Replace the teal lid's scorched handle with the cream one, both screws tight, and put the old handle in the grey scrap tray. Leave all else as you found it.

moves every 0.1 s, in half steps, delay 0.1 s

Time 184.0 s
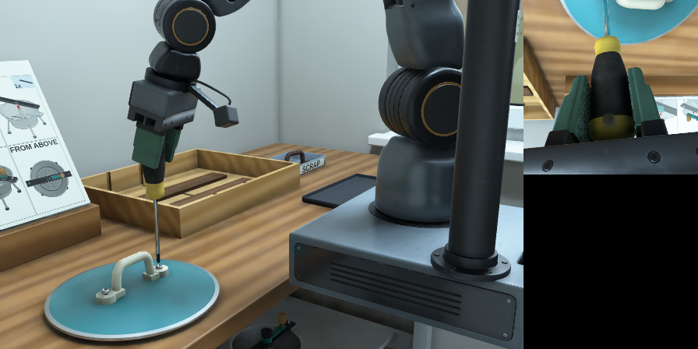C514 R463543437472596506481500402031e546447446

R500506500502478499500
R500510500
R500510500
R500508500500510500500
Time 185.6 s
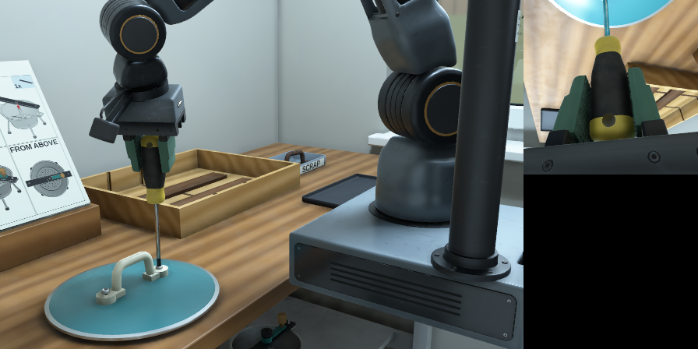C514 R464544437510596527405501532031e528453440

R503512501498604501500
R503512501500604500500
R502512499500606500500
R502514499500606500500
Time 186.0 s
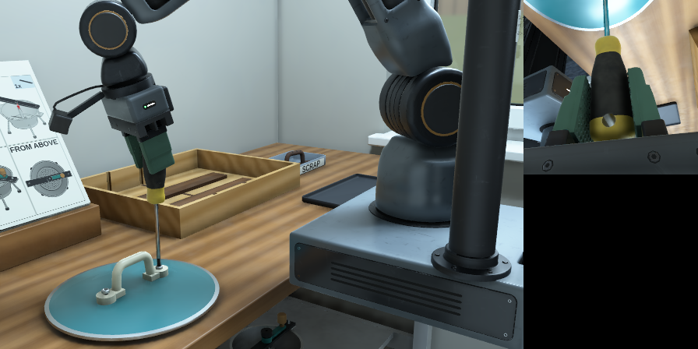C514 R464544437525596514447501585031e524455442

R503514501500606500500
R500514500500606500500
R500514500500606500500
R500514500500598500500
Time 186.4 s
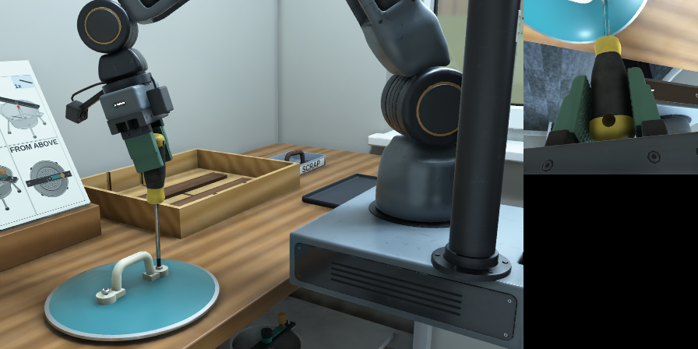C514 R464544436527596489533501594031e525455446

R500516500500580500500
R500516500502556499500
R500516500502528499500
R501516502502510499500
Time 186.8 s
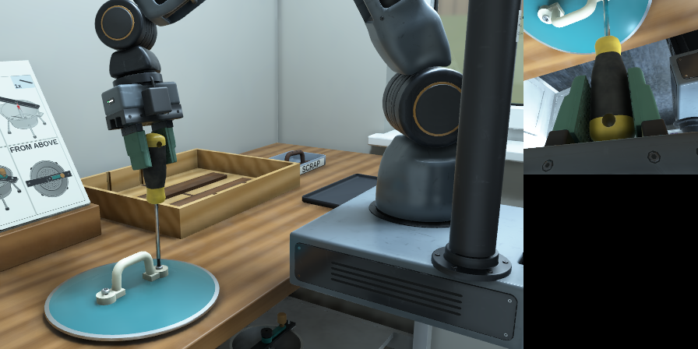C514 R464544436519596477574502567031e527454448

hold
hold
R502516499502512499500
R502516499502526499500
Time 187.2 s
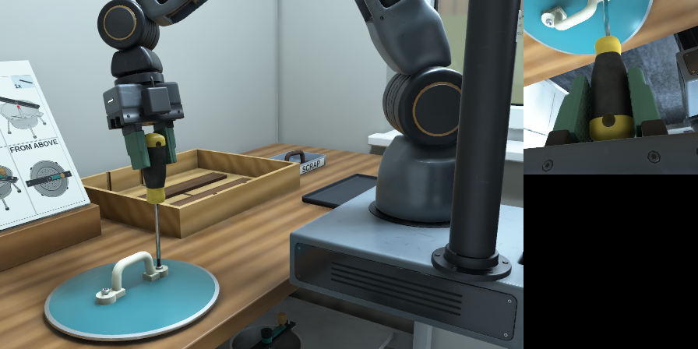C514 R464544436517596476577502564031e528453448

R500516500502538499500
R500514500502548499500
R500514500502554499500
R500514500502554499500
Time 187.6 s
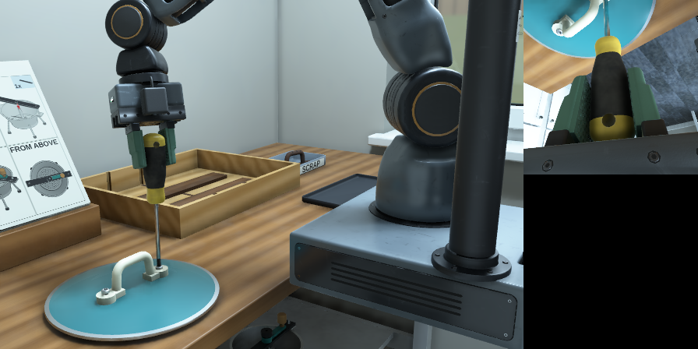C514 R463544436511596473590501543031e530452449

R500514500502544499500
R500514500502532499500
R500514500501520497500
hold
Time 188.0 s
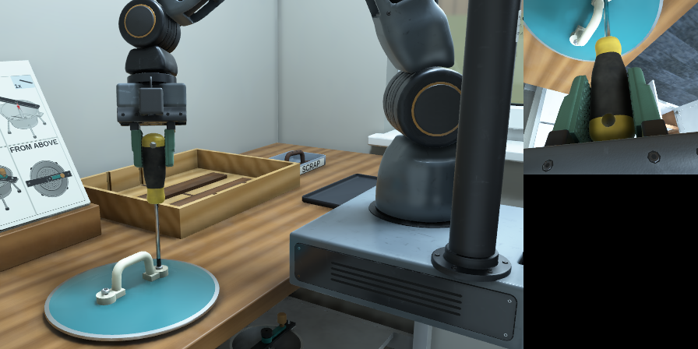C514 R463544436503596471599501513031e533451449

hold
R502512499502502499500
R502506499502500499500
R503490501502496499500
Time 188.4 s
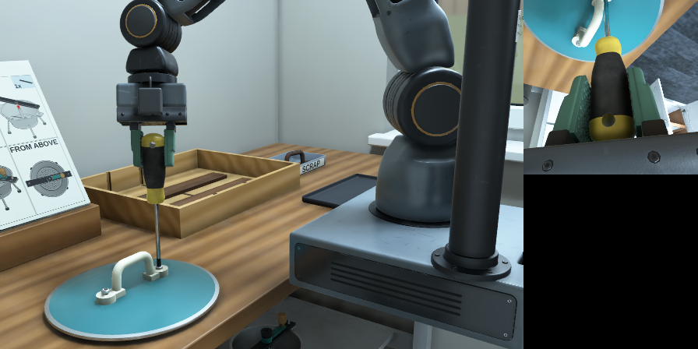C514 R463544436502596471599501511031e533451449

R501470502499492498500
R500448500499486498500
R499442498500478500500
R496454493502458499500
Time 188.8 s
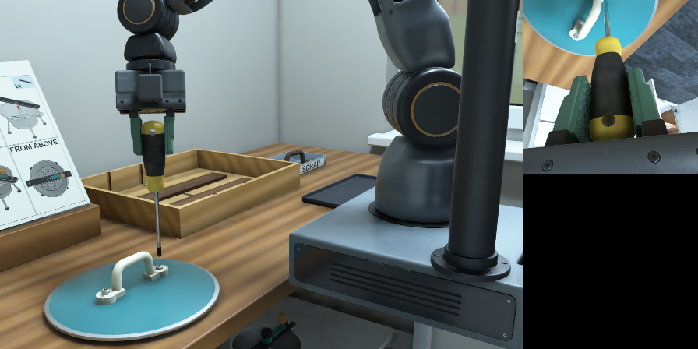C514 R463538436505596471598501517031e536450449

R495468489502438499500
R492486488502418499500
R491496487500406500500
R490500485500402500500
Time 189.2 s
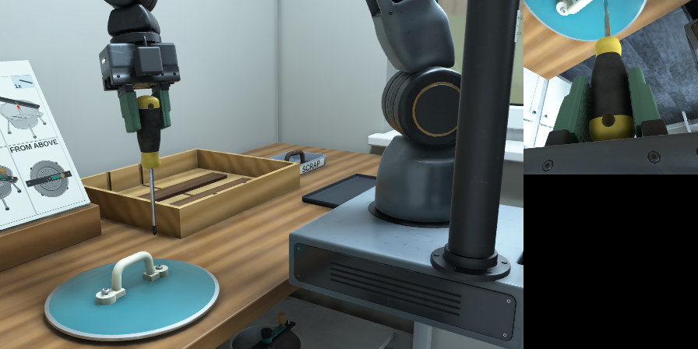C514 R462531434519596479575500566031e530452447

R490502485502400499500
R490502485502398499500
R489500488500400500500
R489498488500402500500
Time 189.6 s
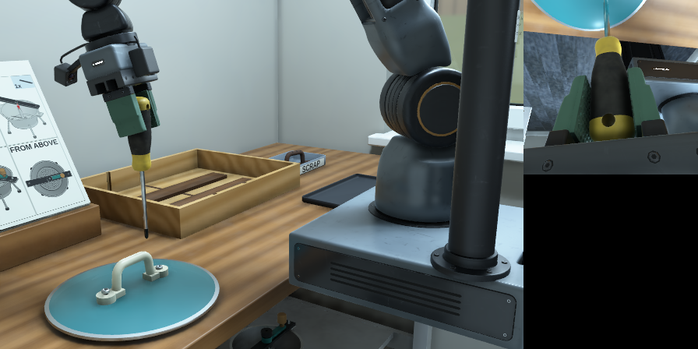C514 R460531431528596495517500599031e525455443

R488500486503400501500
R487500484503400501500
R488500486500398500500
R486498487500400500500
